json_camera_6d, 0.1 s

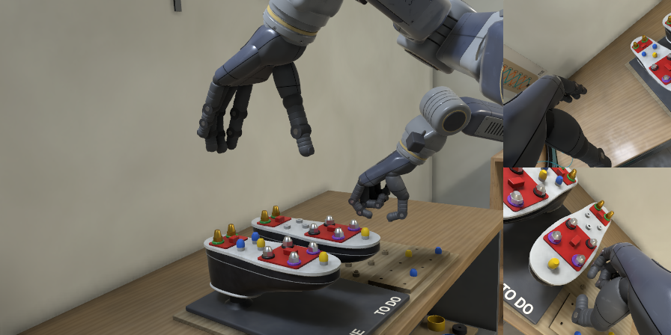R 243 101 1006, 7 97 21, -87 -5 49, 16, tips 18 24 109, 17 67 108, 7 44 74, -10 41 66, -22 39 60. L 15 -29 626, 7 98 20, 77 8 -64, 96, tips 15 12 123, 21 -106 124, 4 -106 125, -13 -107 122, -28 -104 102. Base. Camera 482, -6 -98 -20
{"right": {"position": [0.243, 0.101, 1.006], "rotation": [-0.483, 0.219, -0.848, -0.873, -0.047, 0.486], "gripper": 0.016, "thumb": [0.018, 0.024, 0.109], "index": [0.017, 0.067, 0.108], "middle": [0.007, 0.044, 0.074], "ring": [-0.010, 0.041, 0.066], "little": [-0.022, 0.039, 0.060]}, "left": {"position": [0.015, -0.029, 0.626], "rotation": [0.638, -0.197, 0.744, 0.767, 0.081, -0.637], "gripper": 0.096, "thumb": [0.015, 0.012, 0.123], "index": [0.021, -0.106, 0.124], "middle": [0.004, -0.106, 0.125], "ring": [-0.013, -0.107, 0.122], "little": [-0.028, -0.104, 0.102]}, "base": [0.000, 0.000, 0.000]}

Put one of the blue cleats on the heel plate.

{"right": {"position": [0.279, 0.127, 1.039], "rotation": [-0.460, 0.219, -0.860, -0.885, -0.041, 0.463], "gripper": 0.013, "thumb": [0.017, 0.027, 0.107], "index": [0.017, 0.067, 0.108], "middle": [0.007, 0.044, 0.074], "ring": [-0.010, 0.041, 0.065], "little": [-0.021, 0.039, 0.059]}, "left": {"position": [0.015, -0.028, 0.626], "rotation": [0.638, -0.196, 0.744, 0.767, 0.080, -0.637], "gripper": 0.096, "thumb": [0.015, 0.012, 0.123], "index": [0.021, -0.106, 0.124], "middle": [0.004, -0.106, 0.125], "ring": [-0.013, -0.107, 0.122], "little": [-0.028, -0.104, 0.102]}, "base": [0.000, 0.000, 0.000]}
